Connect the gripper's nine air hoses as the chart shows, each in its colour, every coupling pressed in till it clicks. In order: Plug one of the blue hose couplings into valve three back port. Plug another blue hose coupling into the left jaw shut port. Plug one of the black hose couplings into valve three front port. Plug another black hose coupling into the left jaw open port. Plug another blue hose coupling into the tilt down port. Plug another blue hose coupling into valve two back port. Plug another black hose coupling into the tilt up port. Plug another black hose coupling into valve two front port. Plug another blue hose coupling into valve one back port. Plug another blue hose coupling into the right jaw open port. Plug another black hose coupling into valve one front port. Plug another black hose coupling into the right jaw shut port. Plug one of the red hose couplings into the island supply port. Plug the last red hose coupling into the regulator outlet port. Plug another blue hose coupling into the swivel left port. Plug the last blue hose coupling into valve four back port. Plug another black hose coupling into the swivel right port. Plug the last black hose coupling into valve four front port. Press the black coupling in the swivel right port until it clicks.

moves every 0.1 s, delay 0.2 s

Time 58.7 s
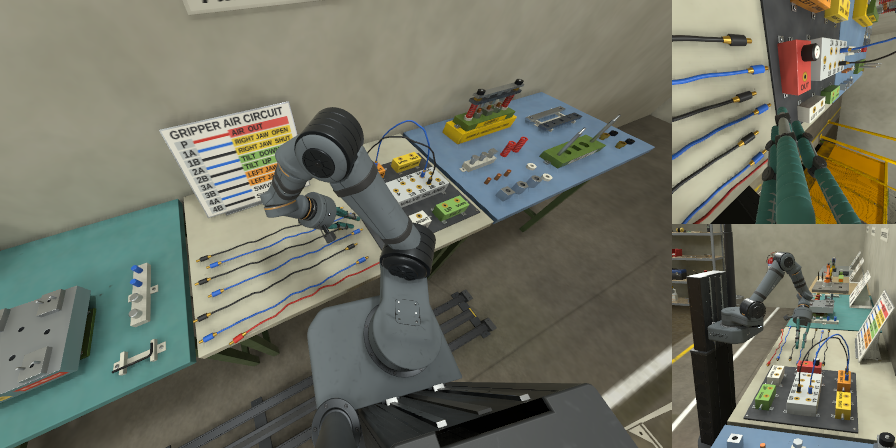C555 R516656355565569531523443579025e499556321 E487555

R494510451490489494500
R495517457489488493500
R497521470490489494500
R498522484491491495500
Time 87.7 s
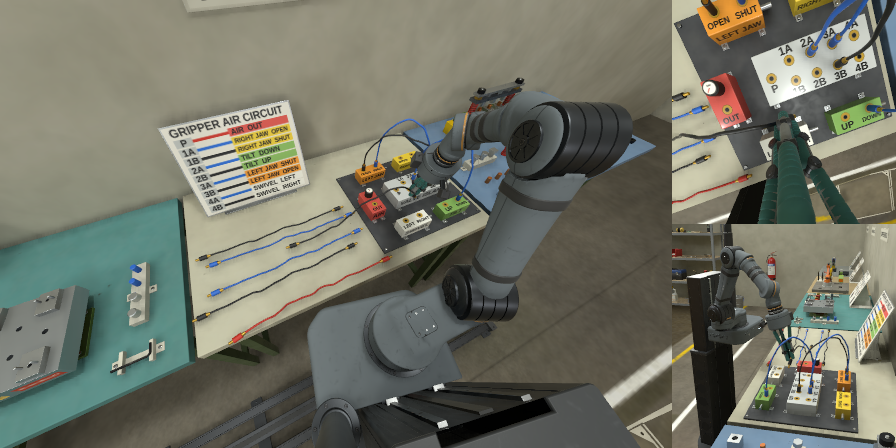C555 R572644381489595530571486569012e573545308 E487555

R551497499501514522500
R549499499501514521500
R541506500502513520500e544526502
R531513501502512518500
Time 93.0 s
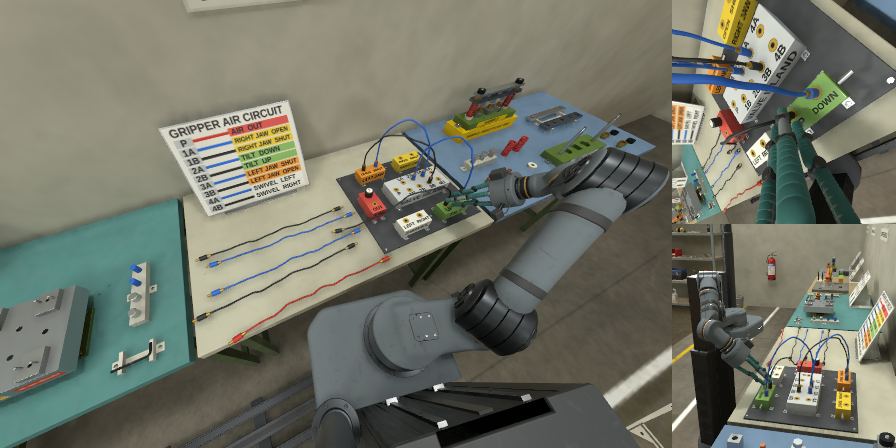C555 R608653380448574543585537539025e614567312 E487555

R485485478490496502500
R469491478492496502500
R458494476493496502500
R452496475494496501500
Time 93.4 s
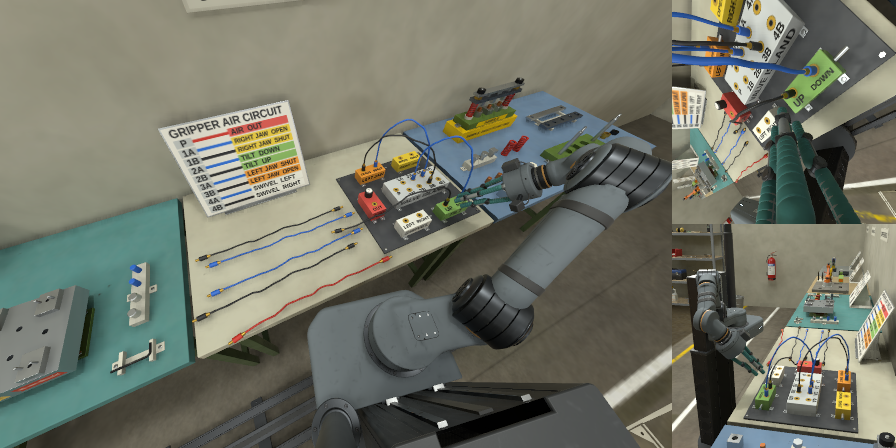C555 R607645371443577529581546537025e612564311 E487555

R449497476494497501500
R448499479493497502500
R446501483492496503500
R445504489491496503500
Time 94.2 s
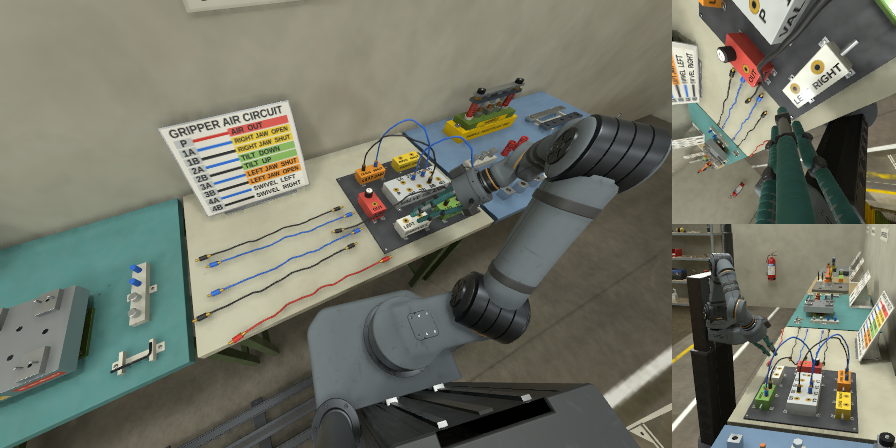C555 R564645356437578507575558533025e591551310 E487555

R448514514492498504500
R448516515492498504500
R449516514491498504500
R454519512492498504500
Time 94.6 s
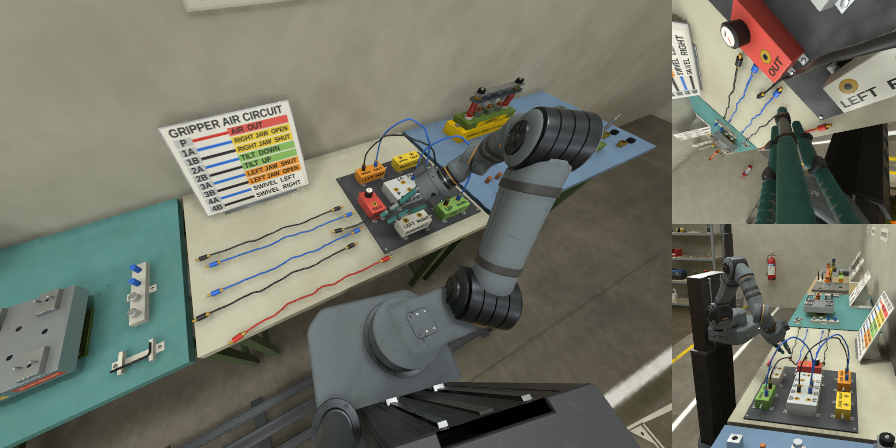C555 R542650359433574493570566528025e582555323 E487555

R461524508494498503500
R472526503495499503500
R483523500497500502500
R492516499499500501500
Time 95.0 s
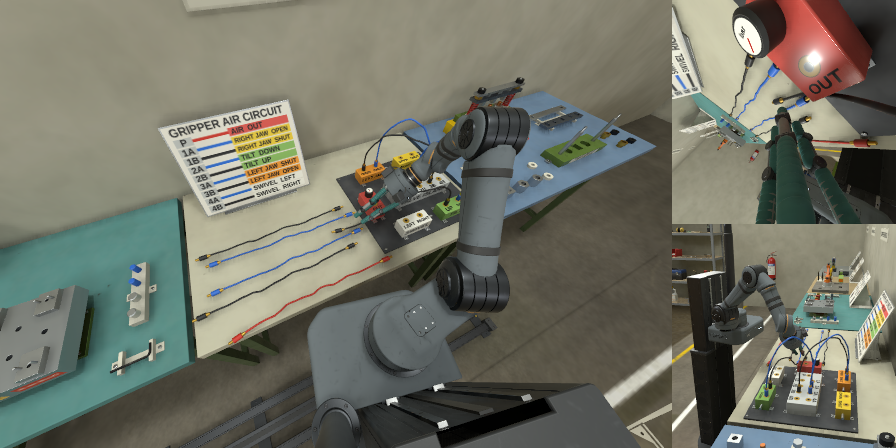C555 R522659364430569481566572522025e572563340 E487555

R497507499
hold
hold
hold
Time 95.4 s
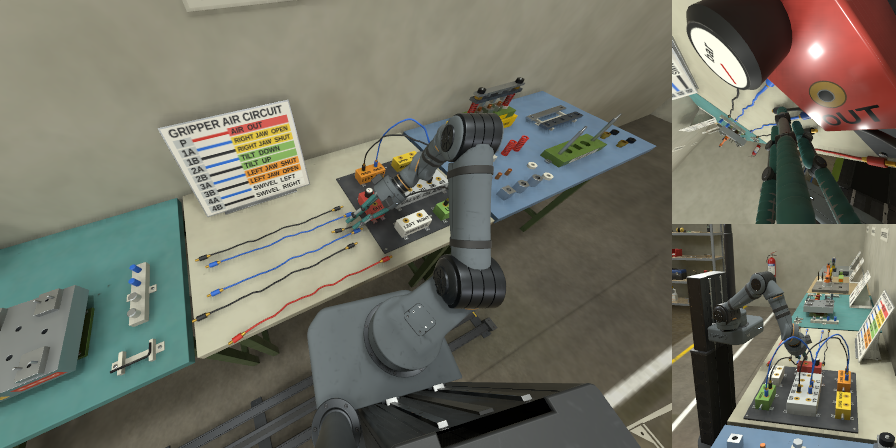C555 R517666364429567478564574520025e569569346 E487555

hold
R495502499500501499496
R489505497500502499500
R484507496500502499500
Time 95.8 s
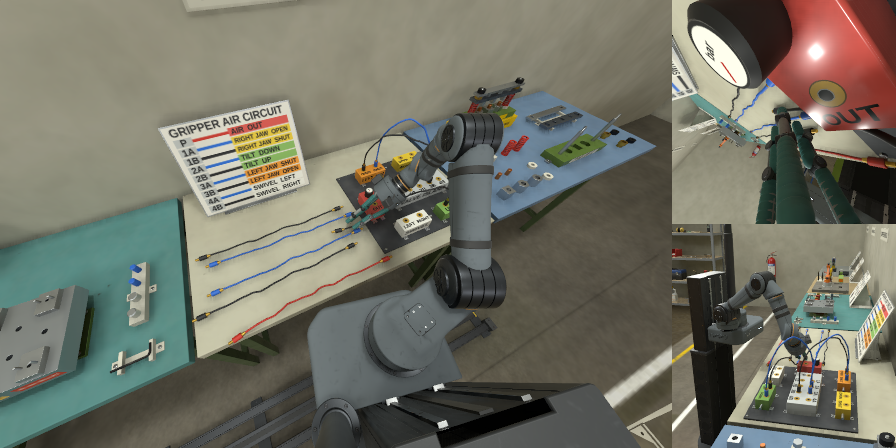C555 R516666364429567479564574520025e569569345 E487555

R483509495500502499500
R487510496500502499500
R492510498
R496507499
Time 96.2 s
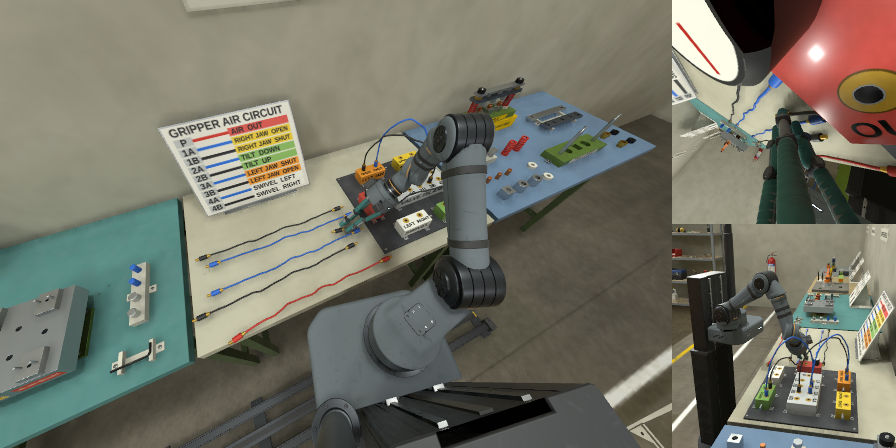C555 R510669363429568481566573518021e565569346 E487555

R497505500
hold
R500501500
R500501500500500500479
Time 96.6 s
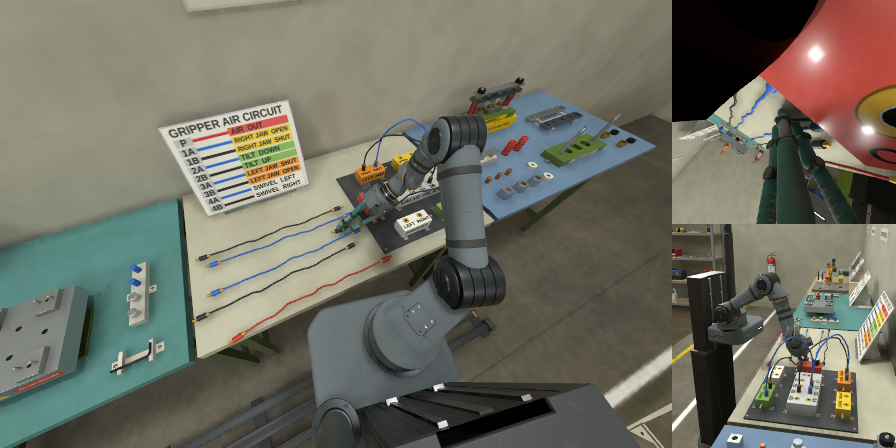C555 R508672362429568481566573517021e563571347 E487555

hold
hold
hold
hold
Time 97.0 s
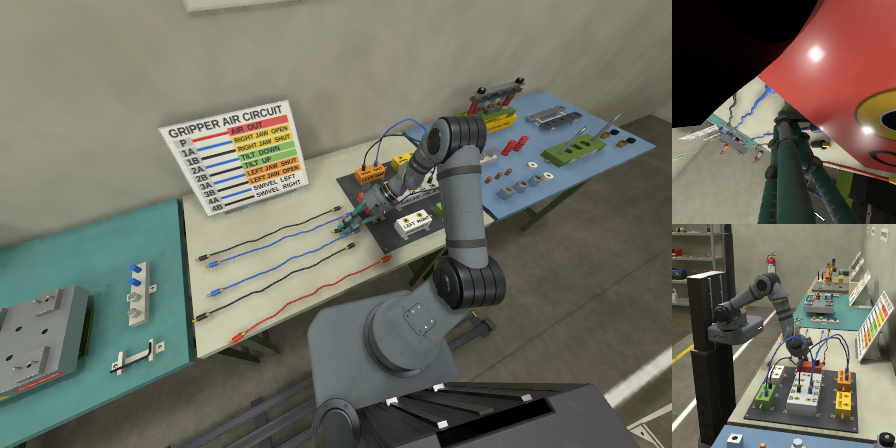C555 R508672362429568481566573517013e563571347 E487555

hold
hold
hold
hold
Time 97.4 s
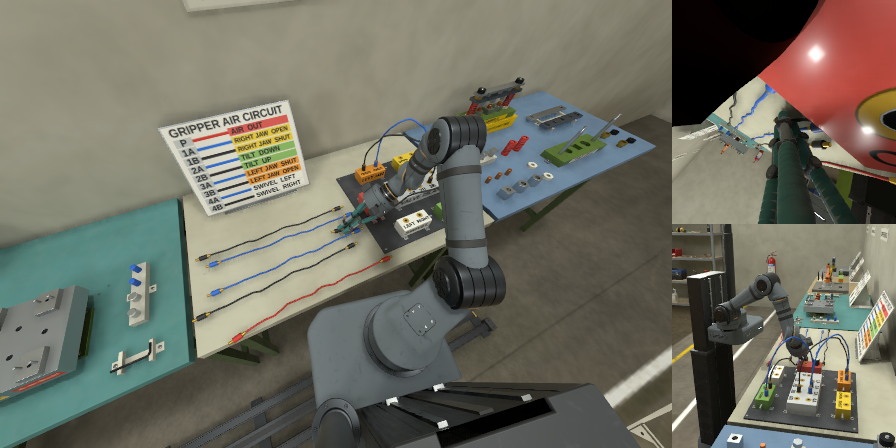C555 R508672362429568481566573517012e563571347 E487555

hold
R504492503501500496500
R509484505502501492500
R515474508503501488500
R520469511504501484500
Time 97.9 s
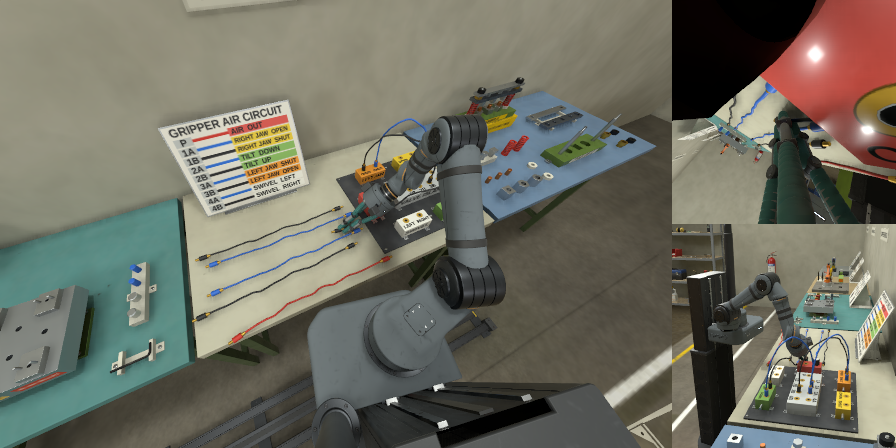C555 R509671363431570482568572517011e563569346 E487555

R528468516505502479500
R535470519506503476500
R539472521507504474500
R540474521507505473500
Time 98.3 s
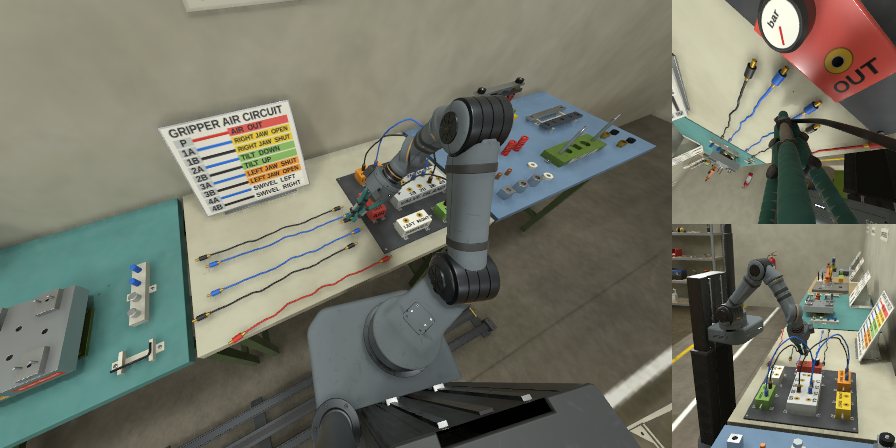C555 R518659367449585488583553519011e561555335 E487555

R541477523507505473500
R543479526507504472500
R546482528506502472500
R548485530505501472500e487504513
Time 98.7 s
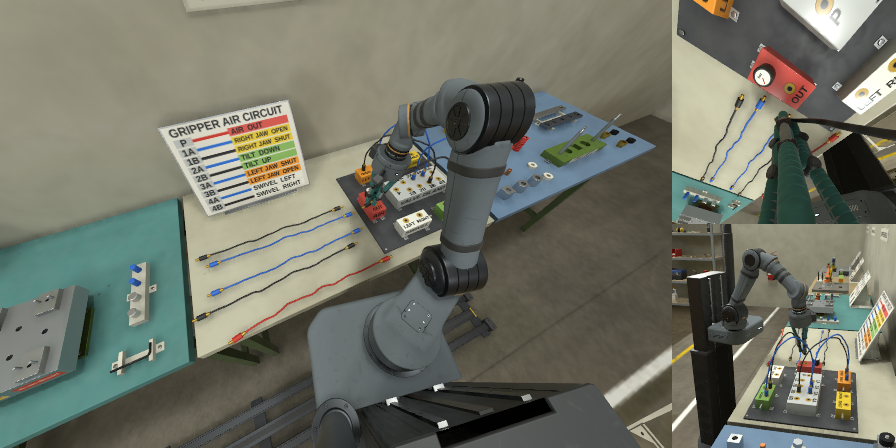C555 R535648376483599500597516517011e557547325 E487555

R549489531504500473500e488508519
R549492532504498474500e487510523
R548496533503497474500e487513526
R546499533503497475500
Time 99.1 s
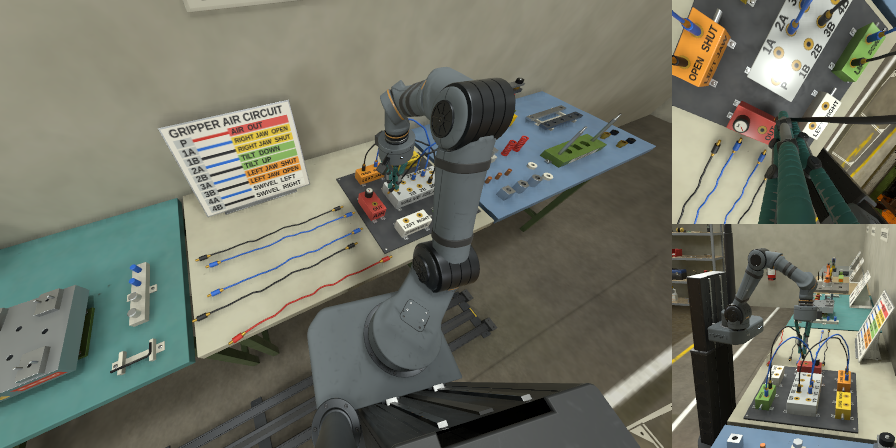C555 R555641388523597507596477515011e552548330 E487555

R542508528503498479500
R536516521502498483500
R526519513502498489500
R515518506501499494500
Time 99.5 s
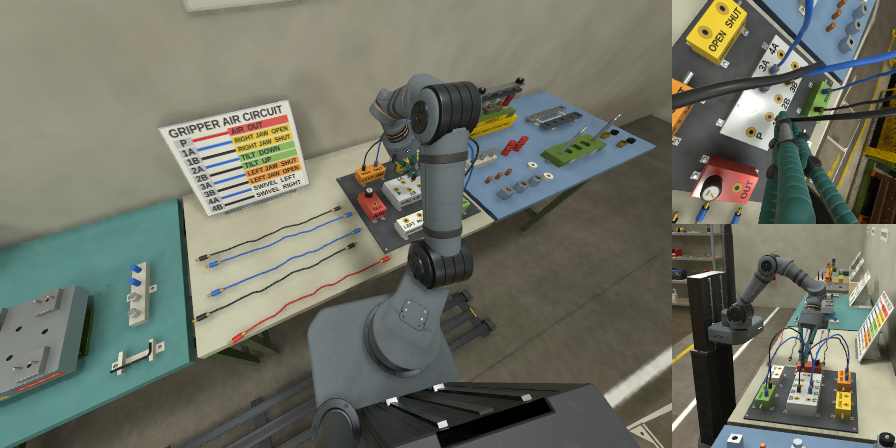C555 R575641401553584511582446516011e548554341 E487555

R507512501
R502504500500500499500
R500500500
R500500500
